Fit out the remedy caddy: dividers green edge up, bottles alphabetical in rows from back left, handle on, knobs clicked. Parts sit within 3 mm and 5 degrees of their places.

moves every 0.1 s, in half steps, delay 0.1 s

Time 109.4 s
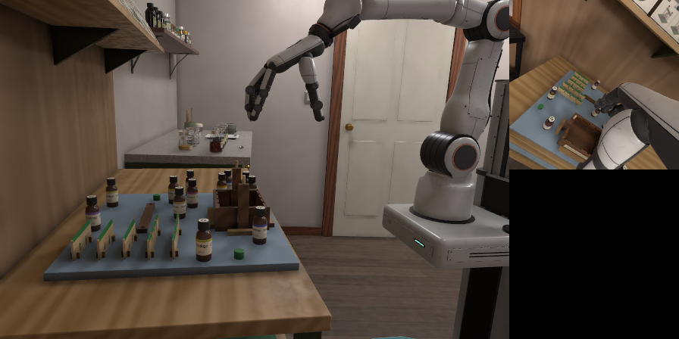C512 R521512477499600500401499486136t521485675i530648677m506649678r482650673l460647646e654452507

hold
Ri499500500m500498500
Ri497500500m500473498r500485502l500497502
Ri494500500m501437479r501441491l502469509
Ri493500499m502423446r502416458l509424494
Rm503445439r503430424l510414454
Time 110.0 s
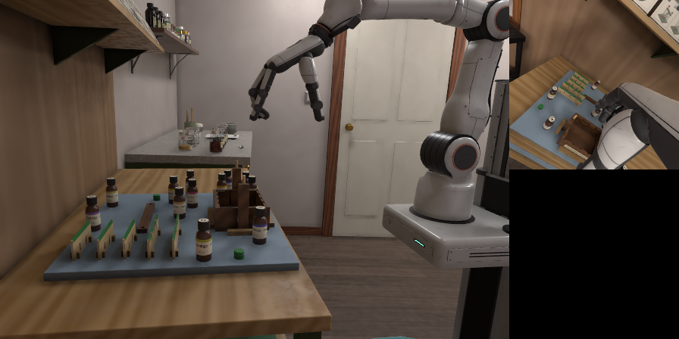C512 R521512477499600500401499487110t521484675i524647677m507584654r483588661l464609655e654452507

Rm502477457r502469435l506446436
Rm501495484r501494470l501486452
R500500502m500499491r501500497l500501478
Ri500501500m500500493r501500496l501501491
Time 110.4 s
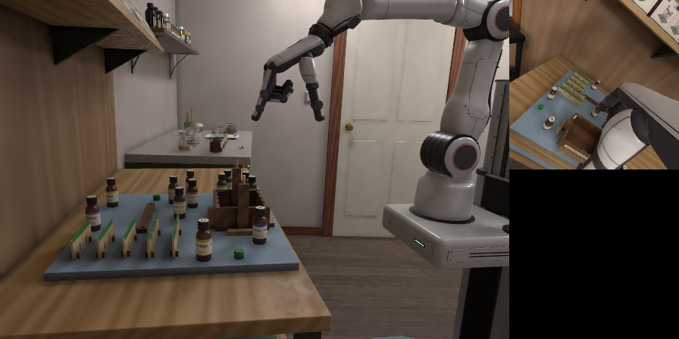C512 R521512477499600500401499486097t521484675i522643678m509562611r485556599l469555590e654452507

R494504490t500506501i500496500m500500495
R485512475500502502500t500511501i500490500
R470524452t500513501i500488500
R453536430500504504500t500513500i500489499
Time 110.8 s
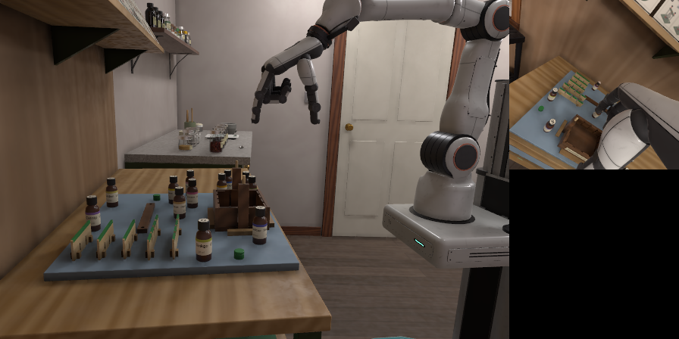C512 R517515471499600500401499487081t522495677i522633678m509562606r486557594l470555585e650451507

R442546411500504504500t500512500i500488500
R439552401498504504500t500512500i500488500
R435552397498506506500t500513500i500487500
R435552397498506508500t500512500i500488500
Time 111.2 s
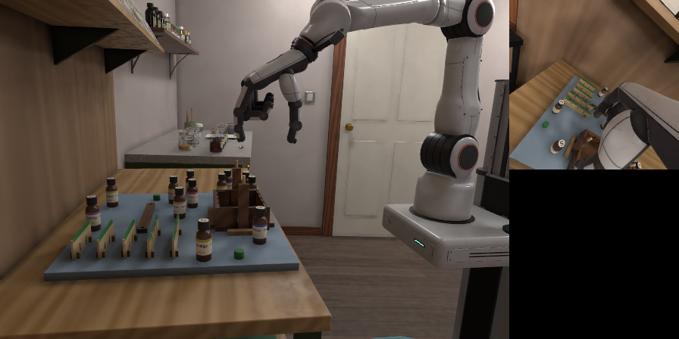C512 R504526451497600500400497491058t522510677i522618678m509562606r486557594l470555585e632450501

R441548403498504508500t500511500i500488500
R444544411498504506500t500510500i500488500
R453534428498504506500t500510500i500488500
R468524450t500510500i499489500
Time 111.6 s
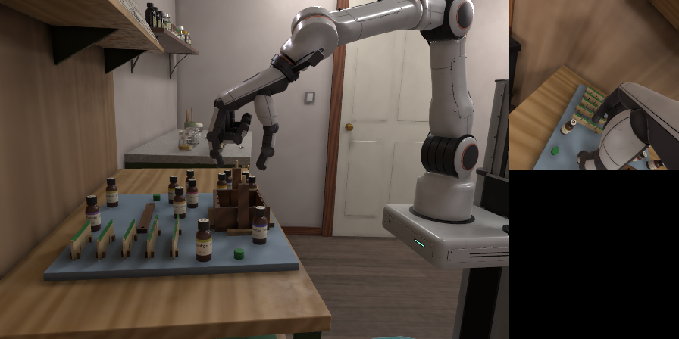C512 R491536431495600500400495495037t522524677i522602678m509562606r486557594l470555585e615454491

R485510475t500510500i499489500
R496502494498500504500t500510500i500488500
Rt500511500i500494500
R502498504t499511500i500495500
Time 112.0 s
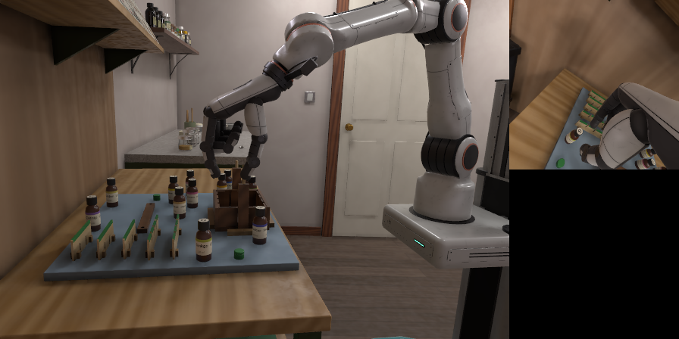C512 R489538428493600499400493495018t522537677i522589678m509562605r486557594l470555585e613455489

Rt500499500
Rt500506498i501489497m500500498r500501498l500501498
R502496504t500502500i500499500m500501500r499500500l500501500
R502494506t500504500l500500501
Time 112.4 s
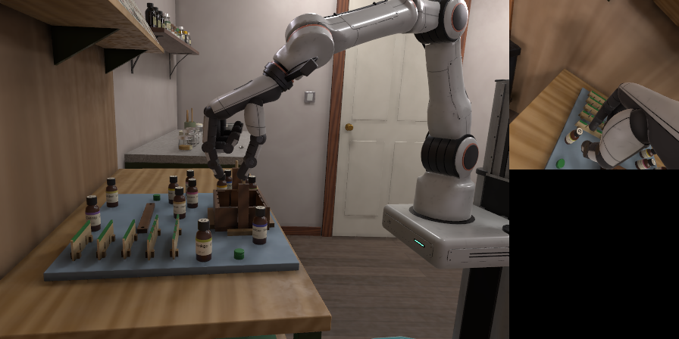C512 R489537428493600499400493495008t521543676i523582677m509562604r486557593l470556583e613455489

Rt500502501m500500501r500500501
Rt501506498i501494498m500500499r500500499l501500500
Rt500502500i500501500m500499500r500500499
Ri500502500
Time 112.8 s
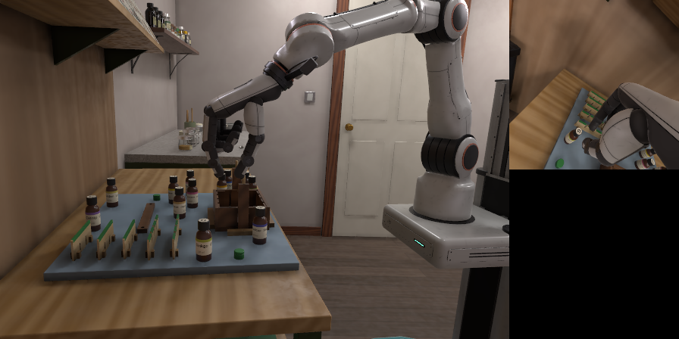C512 R489537428493600499400493495004t522548675i523583677m509562605r486557594l470556584e613455489

Ri499504501m500500501 B501499500
B508495500
B520487500
B533478500
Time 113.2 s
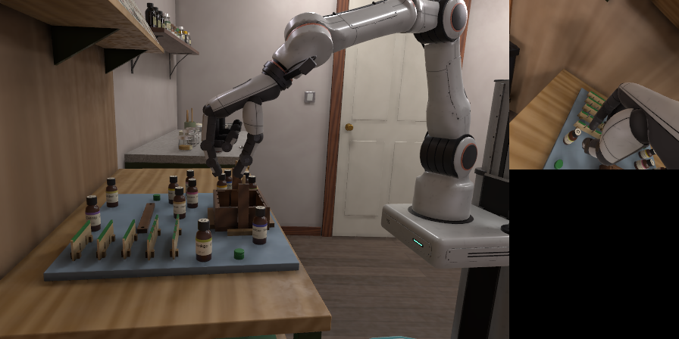C512 R486537430492600499400492495008t522546677i522587678m509562606r486557594l470556584e609455491

B542472500
B544471500
B542473500
B534478500
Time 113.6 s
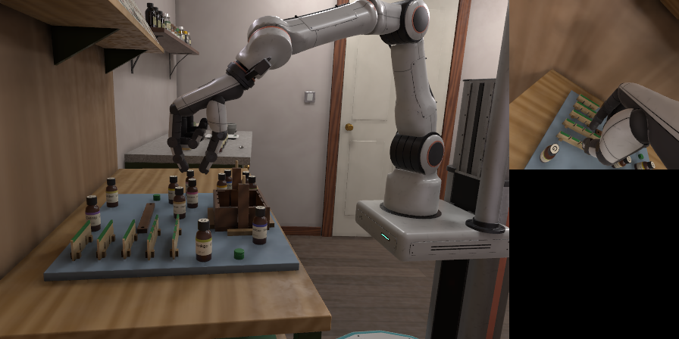C512 R465537440493600499400493495008t522546676i522587678m509562606r486557594l470556584e589455500

B521487500
hold
hold
hold
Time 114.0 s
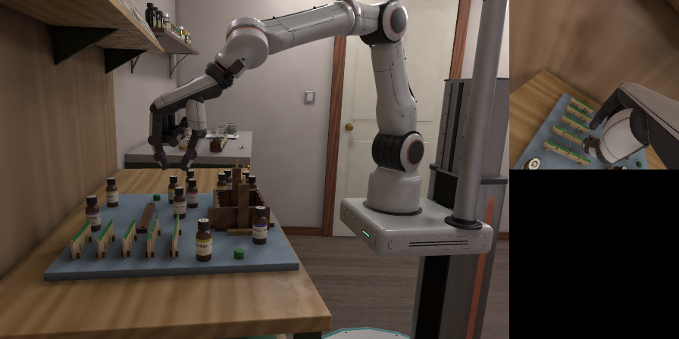C512 R460537442493600499400493495008t522546676i522587678m509562606r486557594l470556584e584455503

hold
hold
hold
hold
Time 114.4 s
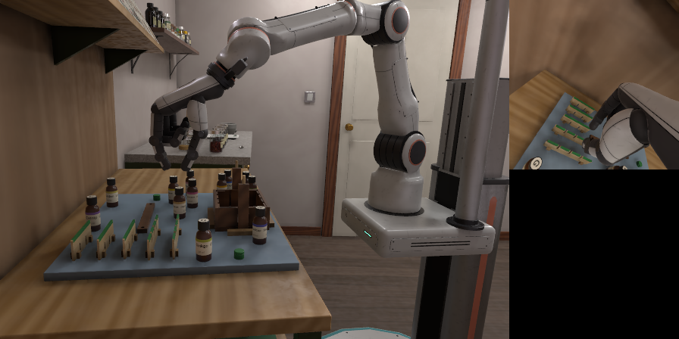C512 R460537442493600499400493495008t522546676i522587678m509562606r486557594l470556584e584455503

R502480502
R502462502
R502450504502500500500
R502452504504500500500
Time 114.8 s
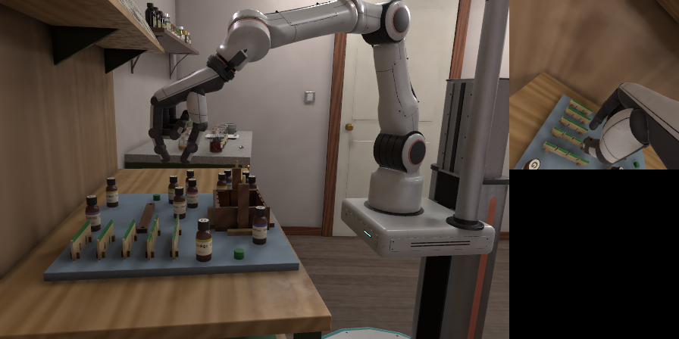C512 R460531442493600500400493495008t522546676i522587678m509562606r486557594l470556584e584455503

R500478504504500500500
R500514504504500500500
R500560504506498500500
R500588504508498500500
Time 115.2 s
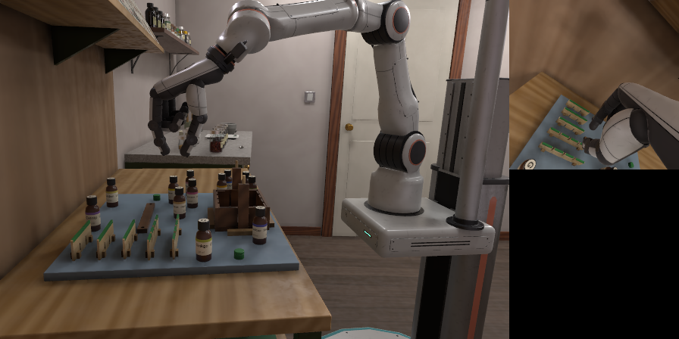C512 R459533443492600503400493494008t522546676i522587678m509562606r486557594l470556584e583455502

R500606506506500502500
R500608504504500502500
R502606504504500502500
R502600504504500502500
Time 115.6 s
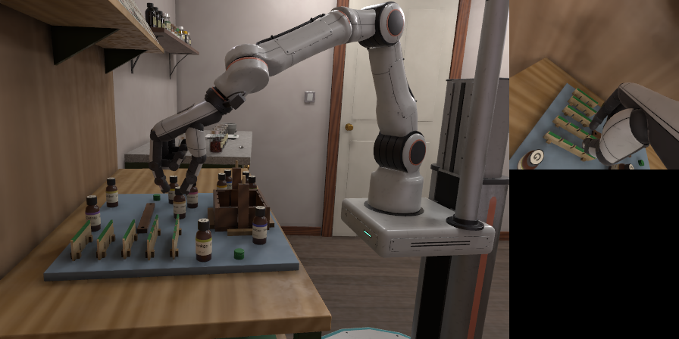C512 R459556443492599508400492494008t522546676i522587678m509562606r486557594l470556584e578458498

R504576504
R504550502
R502522502500500500500
hold
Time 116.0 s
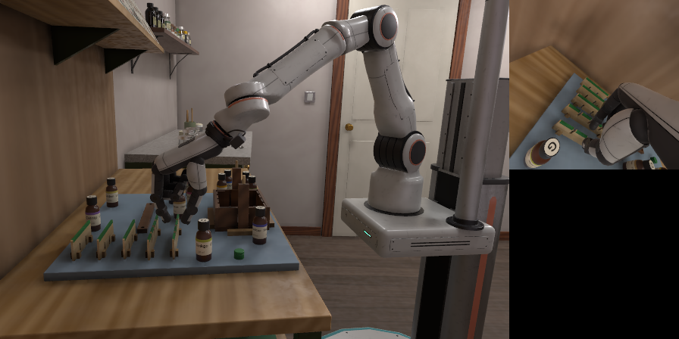C512 R459569444492599509401492494008t522546676i522587678m509562606r486557594l470556584e574460496

hold
hold
R502510502t500503500i500497500
R502524502500500502500t500505500i501495500
R502526502
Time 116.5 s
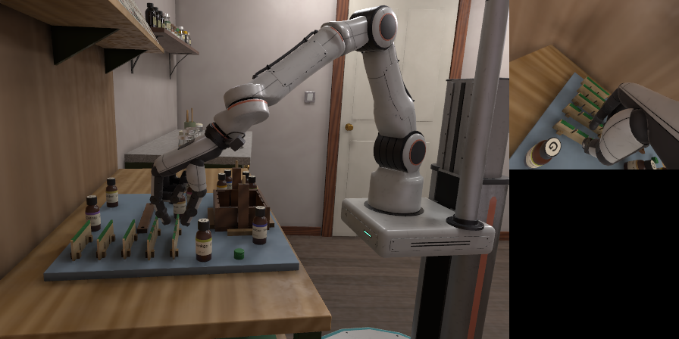C512 R459571444492599509401492494005t522547677i522586678m509562606r486557594l470556584e573461495

R502516502t500504500i501495500
R502508502t500504500i500495500
Rt500504500i500495500
Rt499504500i500495500
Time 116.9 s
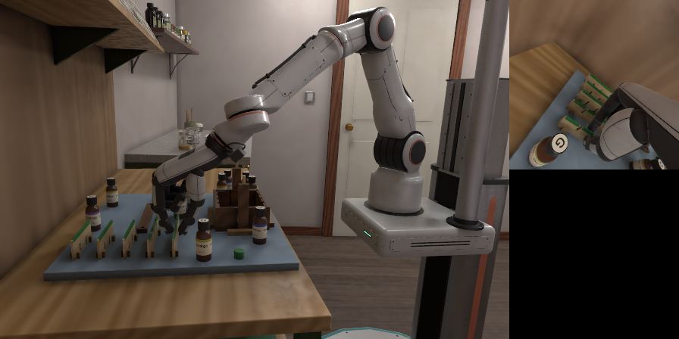C512 R459574444491599509401492494000t522553677i523579678m509562606r486557594l470556584e572461494

Rt500504500i501495500
Rt499500500i500499500
Rt500506498i501493497m500500498r500500499l500500499
R502496502t501512496i502488495m500499495r500500496l500500496
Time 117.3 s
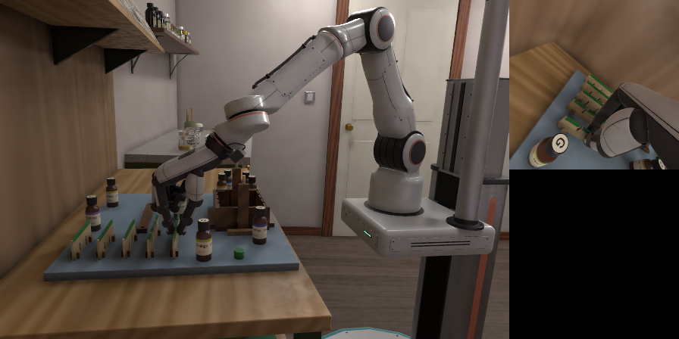C512 R459574443491599509401492494000t521554677i523577679m509562606r486557594l470556584e572461494

R502492502t502516494i503484494l501500496
R502480502m500500495r500500496l501501496
R504464504t502515495m500500495r500500496l501501496
R510436510r500501496
